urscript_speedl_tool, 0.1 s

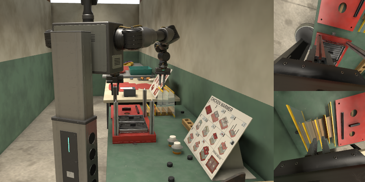R 190 326 1901, -6 100 0, -99 -6 -9, 16. L -145 350 1660, 0 100 0, 100 0 9, 24. Base. Camera 566, 0 20 98, 100 0 0

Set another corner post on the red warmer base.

speedl(in_tool([-0.090, -0.009, 0.086, 0.00, 0.00, 0.00]), a=5) # right
rq_move(218) # right
speedl(in_tool([-0.006, -0.009, 0.065, 0.00, 0.00, 0.00]), a=5) # left
rq_move(254) # left
set_base([0.000, 0.000, 0.00])
